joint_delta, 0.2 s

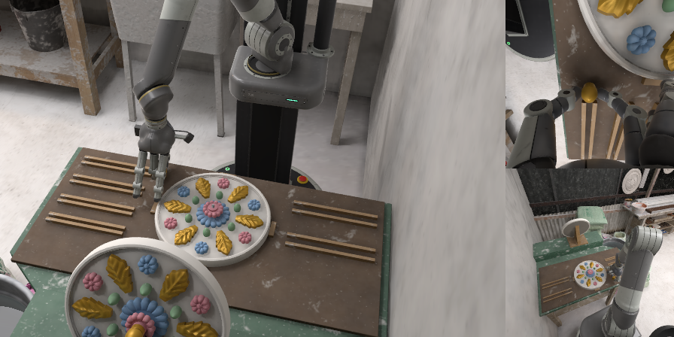R joints 40 27 2 127 -10 30 -41, 392 -260 812, 0 0 -100, 100 -5 0, 25, tips 0 -26 176, 30 120 160, 0 22 178, -30 121 160. Torso joints 713. Camera 1484 138 1959, -70 -8 -70, -16 99 4

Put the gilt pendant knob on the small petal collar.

R500500500500500500500484t500509496i500493506m500486495r500492506
